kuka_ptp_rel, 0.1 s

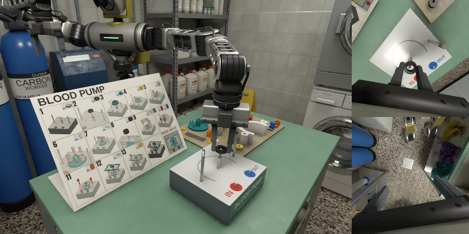R joints 122 52 -90 128 -59 98 -102, 295 -172 314, 0 0 -100, 0 100 0, 110. L joints 93 55 -104 40 100 -83 -12, 507 552 135, 0 0 -100, -7 100 0, 29. Torso joints 477. Base. Camera 1026 580 440, -88 -26 -40, -29 96 1

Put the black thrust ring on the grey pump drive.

L: PTP_REL {A1 -0.26, A2 -0.06, A3 0.06, A4 0.03, A5 0.02, A6 0.22, A7 0.08}
L: GRIP(0.0)
